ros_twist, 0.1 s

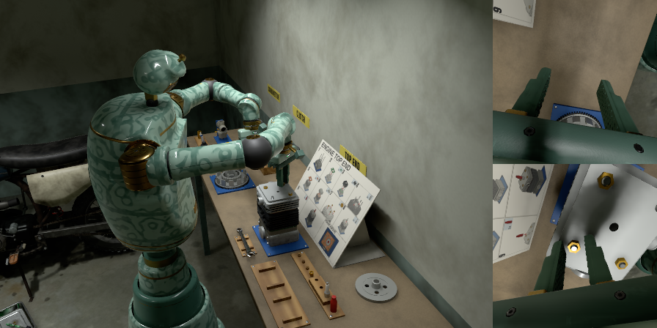R 460 54 208, 0 0 -100, -62 -78 1, 23. L 370 251 207, 7 -20 -98, -97 -26 -1, 56. Base. Camera 380 -1330 976, -3 89 -45, 100 0 -6

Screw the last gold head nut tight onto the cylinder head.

right_twist: {linear: {x: 0.035, y: -0.136, z: 0.055}, angular: {x: 0.00, y: 0.00, z: 0.65}}
right_gripper: {position: 0.023}
left_twist: {linear: {x: 0.000, y: 0.000, z: 0.000}, angular: {x: 0.00, y: 0.00, z: 0.00}}
left_gripper: {position: 0.056}
cmd_vel: {linear: {x: 0.000, y: 0.000}, angular: {z: 0.00}}
